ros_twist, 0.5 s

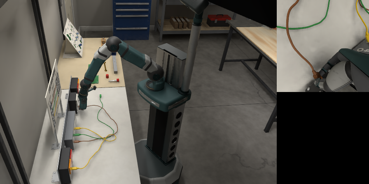R 468 -339 49, -1 -70 -72, 38 66 -65, 2, tips 16 35 124, 17 58 125, 7 45 62. Base. Camera 1075 1021 1256, -52 -61 -59, -78 63 4

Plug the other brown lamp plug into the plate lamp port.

twist: {linear: {x: 0.024, y: -0.018, z: 0.003}, angular: {x: 0.00, y: -0.02, z: -0.05}}
gripper: {position: 0.000}
thumb: {thumb_x: 0.001, thumb_y: 0.013, thumb_z: -0.007}
index: {index_x: 0.002, index_y: -0.010, index_z: -0.006}
middle: {middle_x: 0.000, middle_y: 0.000, middle_z: 0.000}
cmd_vel: {linear: {x: 0.000, y: 0.000}, angular: {z: 0.000}}
